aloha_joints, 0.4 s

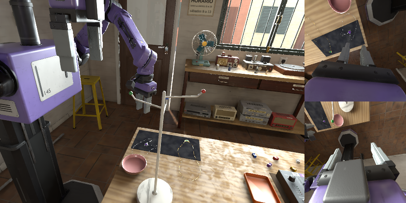R joints 159 45 55 95 85 135 171, 417 -244 439, 0 0 -100, 0 -100 0, 94. L joints 143 3 36 96 -9 -67 122, 482 47 180, 0 1 -100, -85 52 1, 34. Torso joints 777. Camera 625 -576 526, -15 89 -44, 98 19 6
[2.493, 0.055, 0.632, 1.679, -0.166, -1.176, 2.132, 0.36, 2.773, 0.791, 0.958, 1.650, 1.477, 2.360, 2.977, 1.00, 0.777]

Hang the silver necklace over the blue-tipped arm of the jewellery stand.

[2.288, -0.112, 0.499, 1.583, -0.191, -0.916, 2.329, 0.36, 2.773, 0.790, 0.958, 1.649, 1.477, 2.361, 2.977, 1.00, 0.777]
